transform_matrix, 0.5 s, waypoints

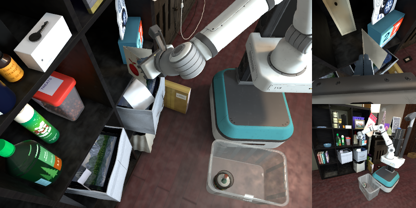R 267 -608 886, -50 -60 -62, -76 65 -2, 0. Camera 736 -510 1438, -49 -7 -87, -6 100 -5
matrix: -0.419 -0.756 -0.502 0.267 -0.459 0.654 -0.602 -0.608 0.783 -0.022 -0.621 0.886; gripper: 0.000

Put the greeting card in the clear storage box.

matrix: -0.397 -0.794 -0.460 0.324 -0.482 0.607 -0.632 -0.450 0.781 -0.029 -0.624 0.856
